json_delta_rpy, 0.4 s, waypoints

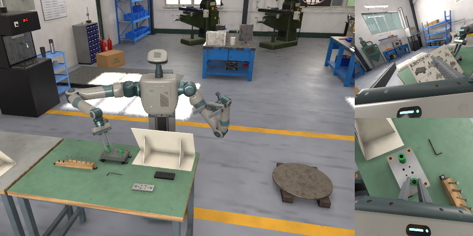R 476 -342 935, 29 30 -91, 72 -70 0, 24. L 442 317 1184, 71 -70 -7, -71 -70 -13, 128. Base. Camera 2177 190 2002, -90 -2 -44, -2 100 -1

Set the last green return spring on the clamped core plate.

{"right": {"position": {"x": -0.2, "y": 0.4, "z": -10.7}, "rotation": {"roll": 0.3, "pitch": -0.4, "yaw": 0.0}, "grip": 0.33}, "left": {"position": {"x": -0.2, "y": 0.0, "z": 0.1}}, "base": {"forward": 0.0, "left": 0.2, "turn_left": 0.0}}
